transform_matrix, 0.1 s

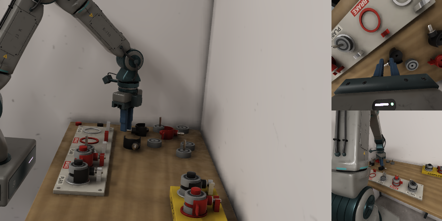R 466 184 78, 1 1 -100, 49 87 1, 16. Camera 534 -1403 543, 4 97 -24, 100 -2 8
matrix: -0.874 0.486 0.010 0.466 0.486 0.874 0.007 0.184 -0.005 0.011 -1.000 0.078; gripper: 0.016

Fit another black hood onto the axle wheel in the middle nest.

matrix: -0.874 0.486 0.009 0.469 0.486 0.874 0.007 0.186 -0.005 0.011 -1.000 0.072
